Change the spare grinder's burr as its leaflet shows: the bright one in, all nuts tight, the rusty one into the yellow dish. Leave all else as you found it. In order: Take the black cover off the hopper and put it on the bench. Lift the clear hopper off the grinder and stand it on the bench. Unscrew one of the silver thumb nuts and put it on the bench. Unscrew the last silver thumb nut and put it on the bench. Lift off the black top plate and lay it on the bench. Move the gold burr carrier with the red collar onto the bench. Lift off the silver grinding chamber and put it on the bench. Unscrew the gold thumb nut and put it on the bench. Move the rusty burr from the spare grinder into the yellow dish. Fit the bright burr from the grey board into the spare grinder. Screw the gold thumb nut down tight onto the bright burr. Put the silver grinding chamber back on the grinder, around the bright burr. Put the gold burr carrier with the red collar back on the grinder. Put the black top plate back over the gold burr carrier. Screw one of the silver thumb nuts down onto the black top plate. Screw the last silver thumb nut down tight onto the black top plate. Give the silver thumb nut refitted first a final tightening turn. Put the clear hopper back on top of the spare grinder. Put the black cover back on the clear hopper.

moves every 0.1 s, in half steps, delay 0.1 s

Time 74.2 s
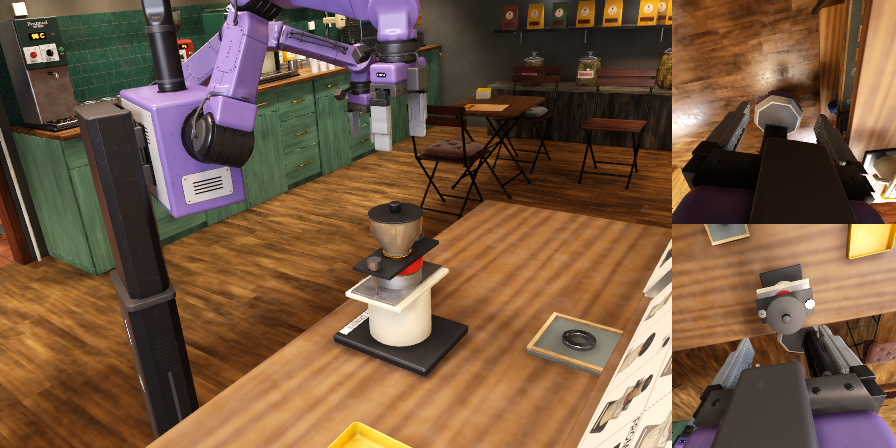C522 R524559480500600500437500422094e464495538 L514598647500600500552500414094e433520644

L505502494
hold
hold
hold
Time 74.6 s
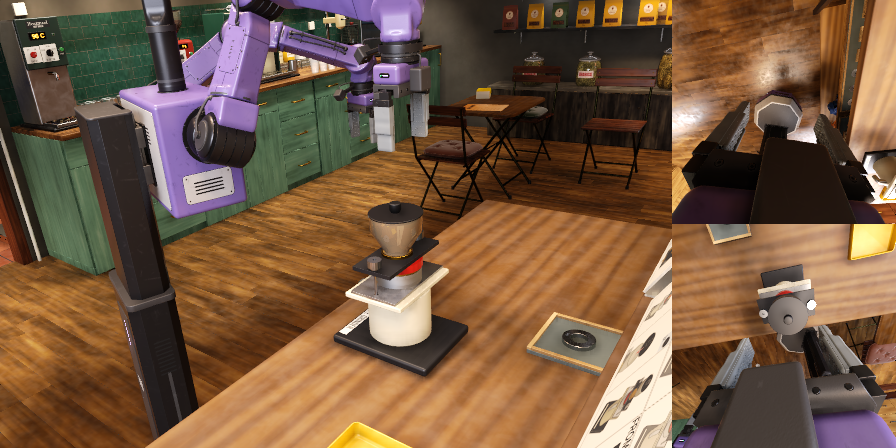C522 R525560480500600500438500422094e464495538 L514598646500600500552500415094e433520644

hold
hold
hold
R495522502
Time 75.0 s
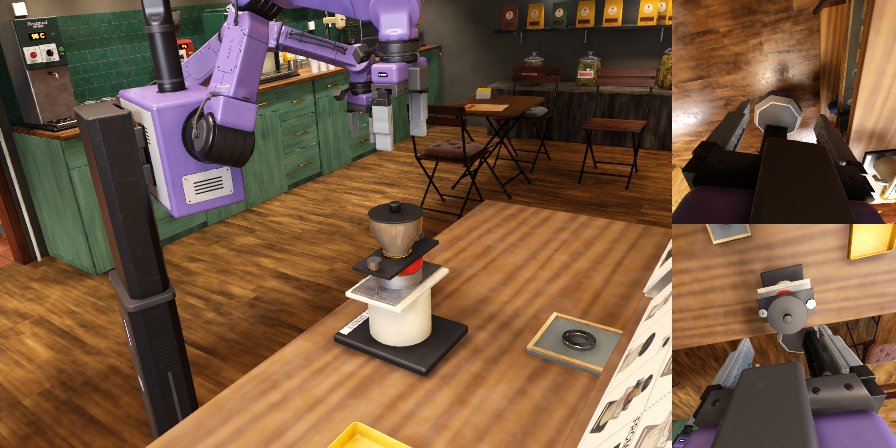C522 R524559480500600500438500422094e464495537 L514598646500600500552500415094e433520644

R487546504
R480574508
R477586509
R481580506
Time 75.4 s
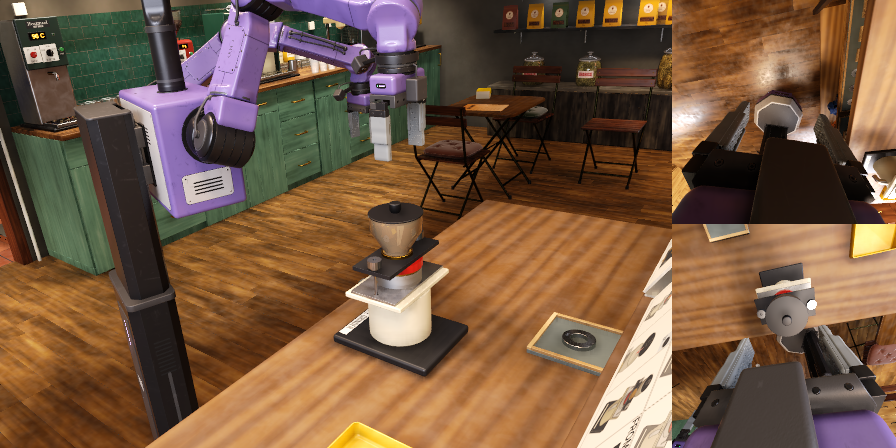C522 R523565480500600500437500422094e464495538 L514598646500600500552500415094e433520644

R484562505
R489538503
Re507504508
R497506501
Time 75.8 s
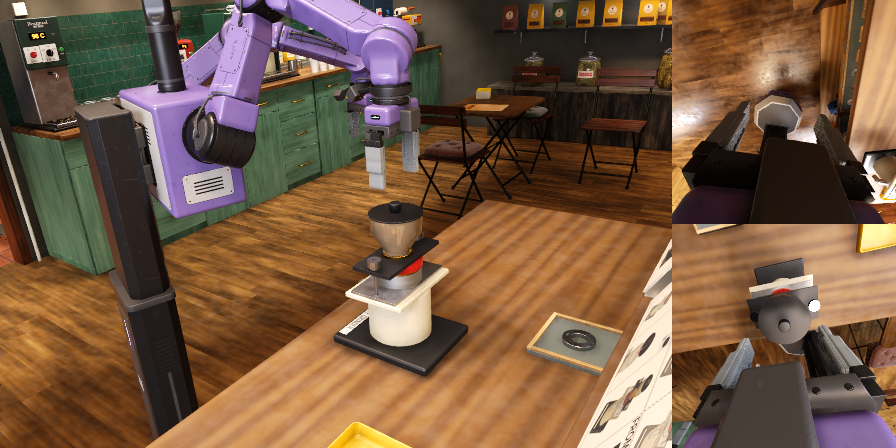C522 R520576481500600500438500422094e466496540 L514598646500600500552500415094e433520644

hold
hold
hold
hold
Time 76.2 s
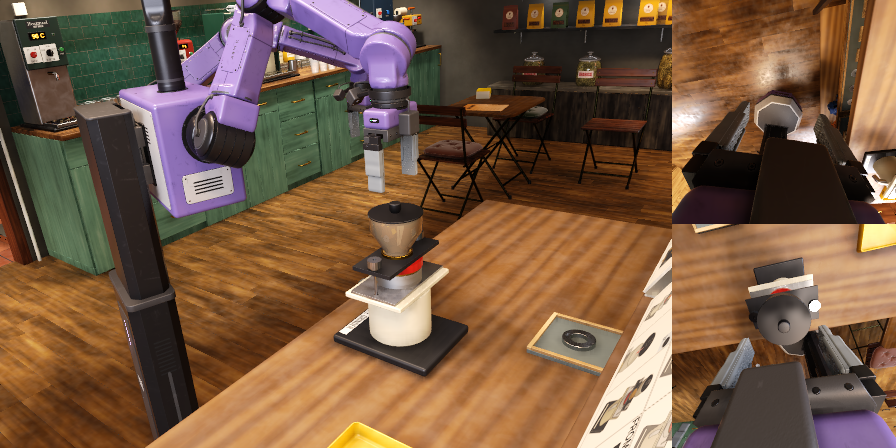C522 R520577481500600500438500422094e466496540 L514598646500600500552500415094e433520644

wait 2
R500512500500500500479
R500526500500500500460
R500540500500500500462
R500548500
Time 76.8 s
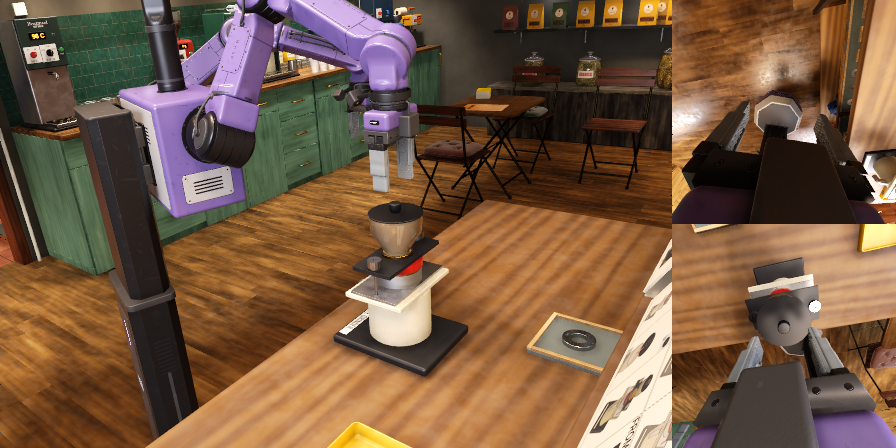C522 R520579481500600500438500422054e467497540 L514598646500600500552500415094e433520644

R500548500
R500546500
R500538500
R499530502
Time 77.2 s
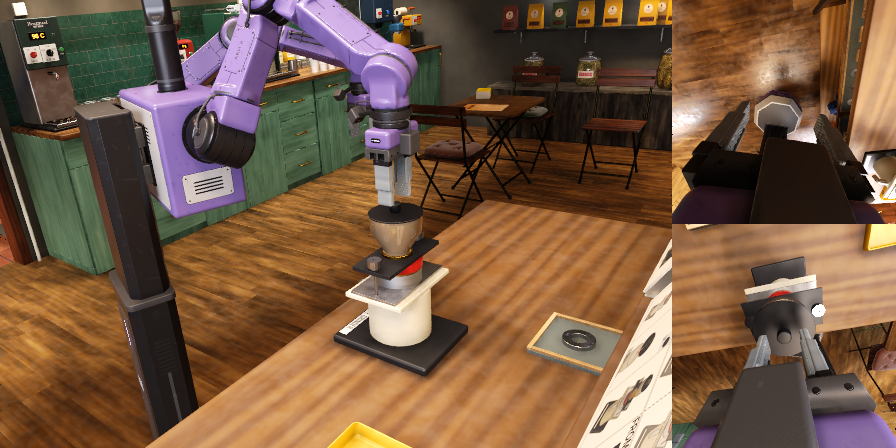C522 R520586481500600500438500422044e470497539 L514598646500600500552500415094e433520644

R497520501
hold
hold
R500500500
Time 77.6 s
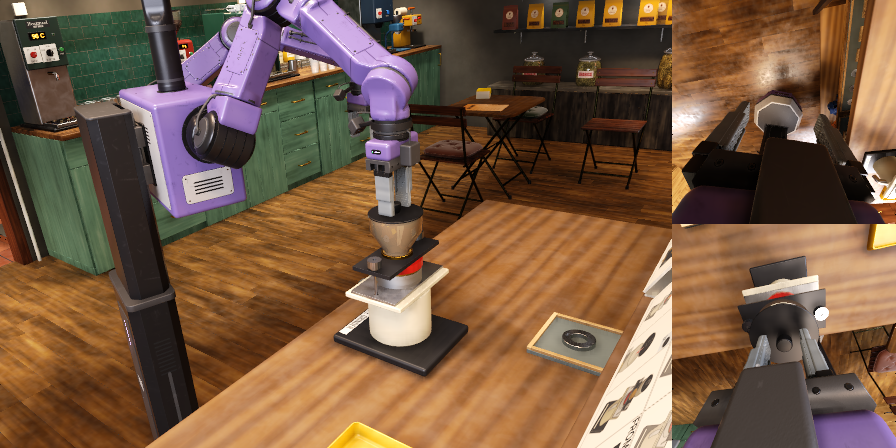C522 R520590481500600500438500422044e471498539 L514598646500600500552500415094e433520644

hold
hold
R500500500500500500460
R500500500500500500460
R500500500500500500474
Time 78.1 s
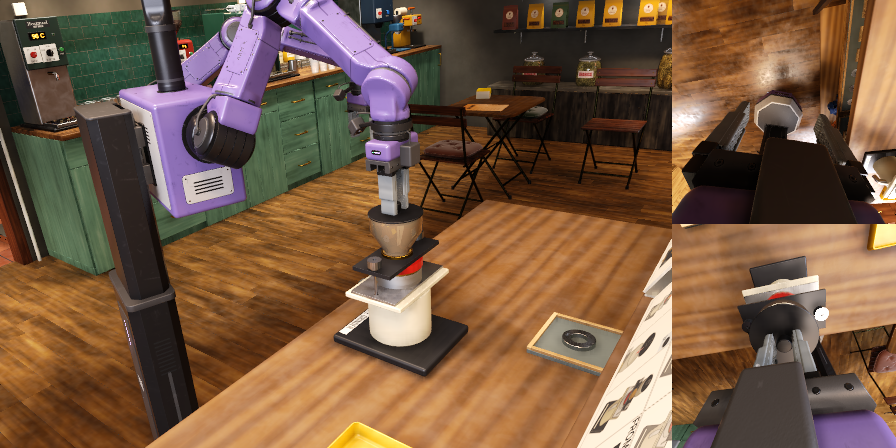C522 R520591481500600500438500422020e471498539 L514598646500600500552500415094e433520644

hold
R500492500
R500476500
R500466500
R500462500e486498509
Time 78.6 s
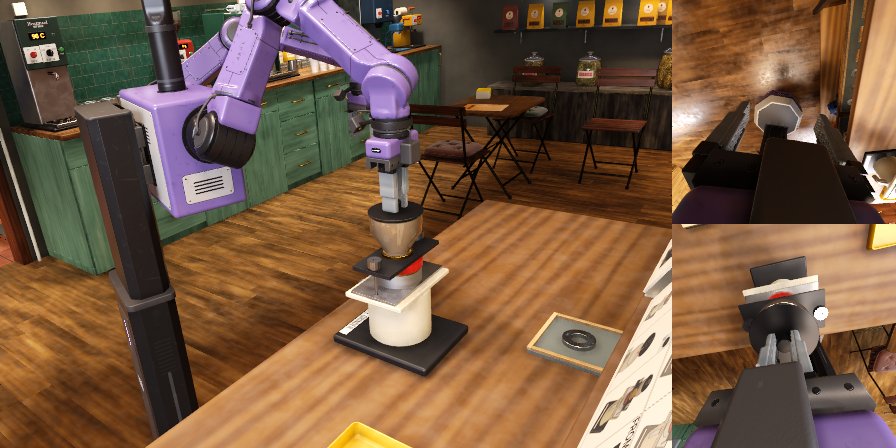C522 R520589481500600500438500422020e471498539 L514598646500600500552500415094e433520644

R497470501
hold
hold
hold
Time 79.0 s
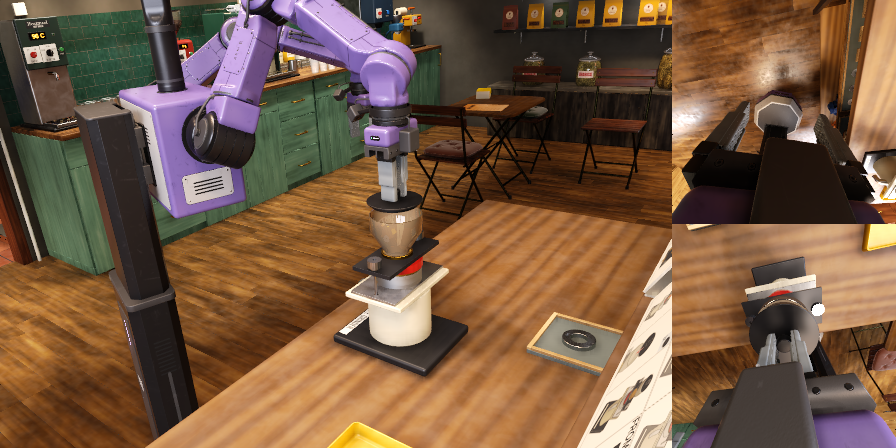C522 R520584482500600500438500422020e469497540 L514598646500600500552500415094e433520644

hold
R495498475
R492498446
R486500409
R483506381
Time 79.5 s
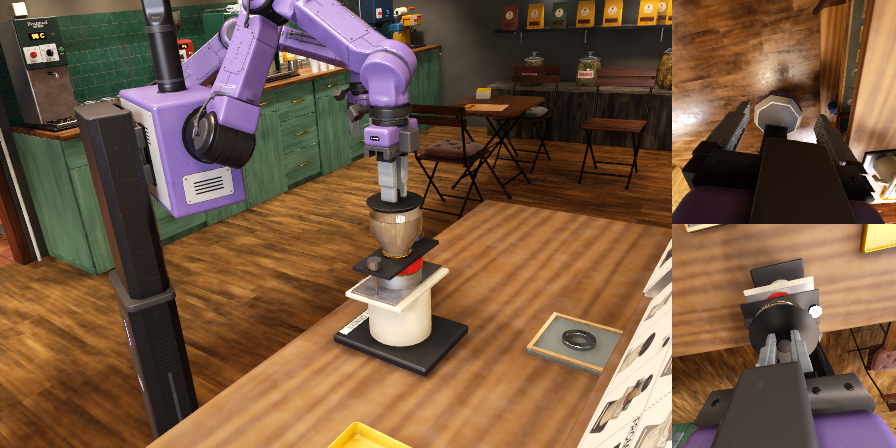C522 R520584479500600500438500422020e470497538 L514598647500600500552500415094e433520644

R480522365
R479542363e548516399
R481572377
R483598394
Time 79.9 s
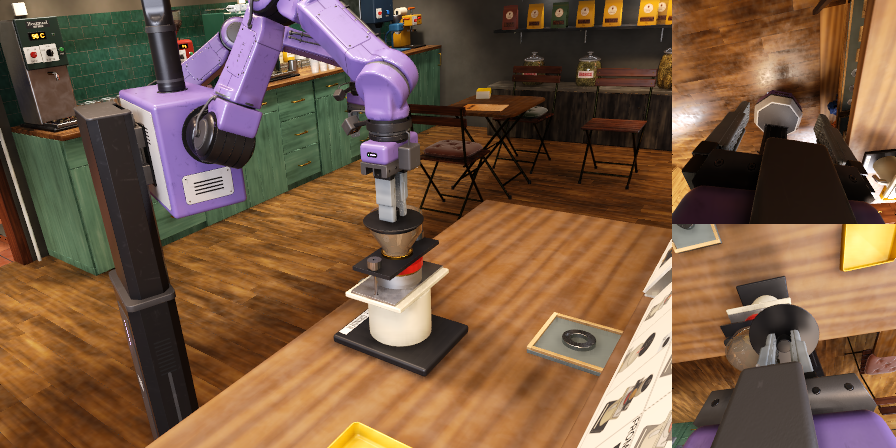C522 R517587459500600501438501422020e475497523 L514598646500600500552500415094e433520644

R486620414
R488632428
R489640440
R490644450
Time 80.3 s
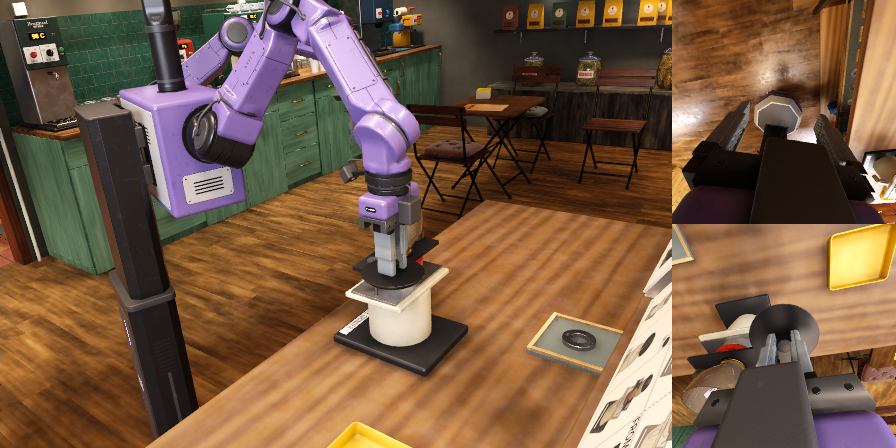C522 R515604444500600501438501422020e484504507 L514598646500600500552500415094e433520644

R492646455e541576418
R495646459e538584418
R495646459
R493640462
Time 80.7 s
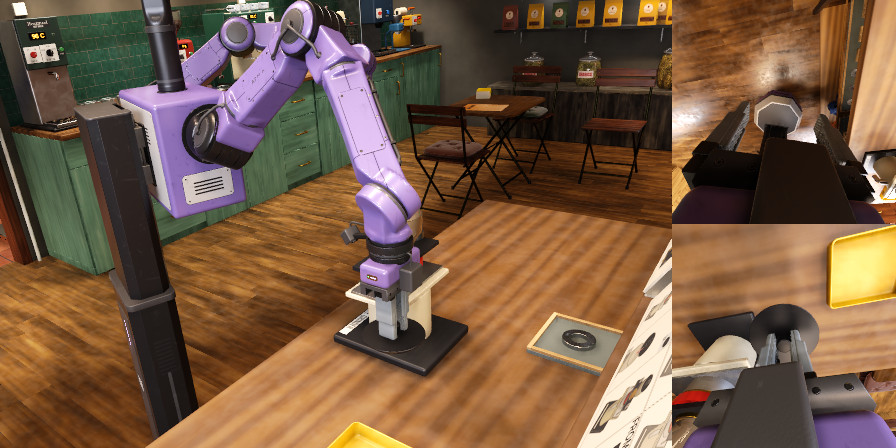C522 R514627435500600501438500422020e491516493 L514598646500600500552500415094e433520644

R493626469
R494604481
R497576492
R501552498
